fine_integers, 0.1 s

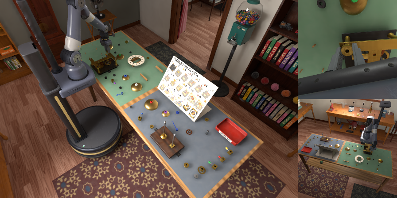R 410 179 104, 0 0 -100, 22 -98 0, 25. Base. Camera -134 -1192 1099, 38 52 -77, 80 -60 -1
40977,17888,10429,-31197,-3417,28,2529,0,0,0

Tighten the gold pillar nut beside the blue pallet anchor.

41090,17941,10512,-31004,4058,28,1533,-2,-9,-3
